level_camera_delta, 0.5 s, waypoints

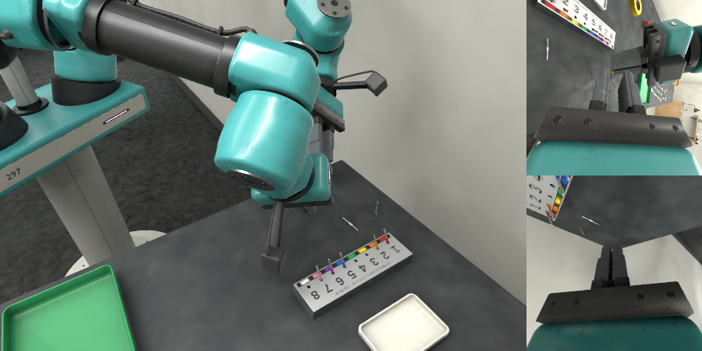R 41 368 384, 29 85 45, -96 22 20, 2. L 61 333 446, -6 50 -86, -63 -69 -35, 17. Camera 467, -4 64 77, 100 6 0

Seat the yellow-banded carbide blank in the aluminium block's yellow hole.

R501500501500500500498 L498514476
